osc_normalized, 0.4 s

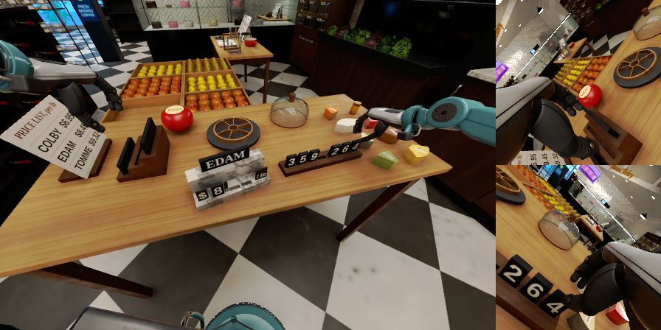R 700 -314 98, 25 12 -96, 86 42 27, 22, tips 15 28 124, 21 65 126, 4 65 125. L 458 370 254, 19 5 -98, -98 -6 -20, 54, tips 15 -12 124, 21 -81 126, 4 -82 125. Base. Camera 173 11 448, 68 10 -73, 14 -99 0

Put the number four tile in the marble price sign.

[0.001, -0.002, -0.141, 0.000, 0.000, 0.000, 0.53, 0.000, 0.000, 0.000, 0.000, 0.000, 0.000, 0.000, 0.000, 0.000, 0.000, 0.000, 0.000, 0.000, 0.000, 0.000, -0.13, 0.000, 0.000, 0.000, 0.000, 0.000, 0.000, 0.000, 0.000, 0.000, 0.000, 0.000, 0.000]
